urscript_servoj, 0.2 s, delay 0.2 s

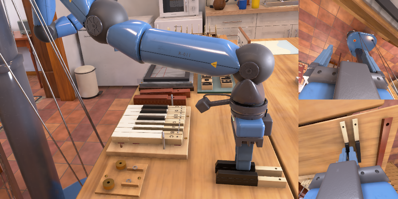R joints 37 35 48 0 -83 -16, 516 -544 915, 0 0 -100, -35 -94 0, 10. L joints 21 -17 131 0 -114 -21, 300 300 1010, 0 0 -100, 0 -100 0, 94. Torso joints 830. Base. Camera 267 -950 1294, 12 89 -43, 98 -17 -9
servoj([0.6450, 0.6028, 0.8375, -0.0023, -1.4406, -0.2874]) # right
rq_move(227) # right
servoj([0.3681, -0.2935, 2.2885, 0.0028, -1.9942, -0.3693]) # left
rq_move(0) # left
set_torso([0.830])
set_base([0.000, 0.000, 0.0000])

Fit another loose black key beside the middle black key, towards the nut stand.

servoj([0.6433, 0.5530, 1.0762, -0.0023, -1.6287, -0.2861]) # right
rq_move(235) # right
servoj([0.3694, -0.2938, 2.2887, 0.0033, -1.9942, -0.3705]) # left
